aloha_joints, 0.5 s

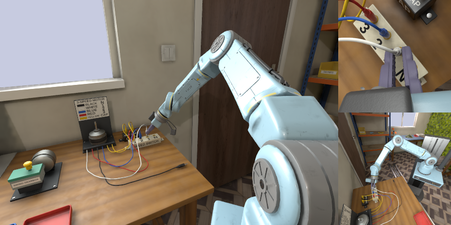R joints 73 63 34 86 14 30 -102, 533 -429 63, 62 19 -76, 29 -96 -1, 10. Torso joints 530. Base. Camera 166 226 431, 34 -87 -35, -93 -36 -3
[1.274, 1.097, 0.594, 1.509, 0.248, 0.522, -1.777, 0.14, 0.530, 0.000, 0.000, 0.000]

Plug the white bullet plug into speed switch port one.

[1.274, 1.125, 0.596, 1.501, 0.246, 0.507, -1.785, 0.08, 0.530, 0.000, 0.000, 0.000]
